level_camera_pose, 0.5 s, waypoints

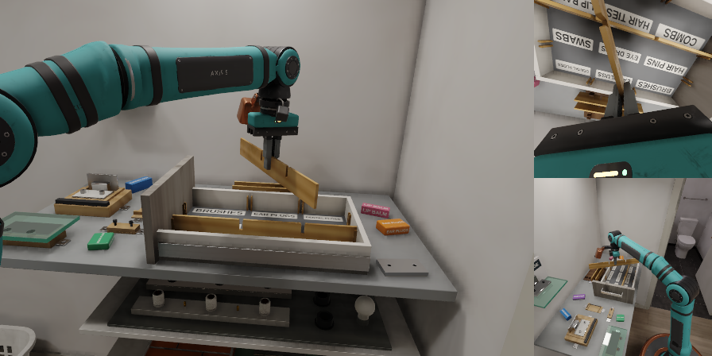R 16 229 781, -3 100 -1, -91 -3 -41, 5. Base. Camera 398, 1 32 95, 100 -3 0
R504557445497600499409497459005 B500500500

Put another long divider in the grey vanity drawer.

R504564441499600499455499411000
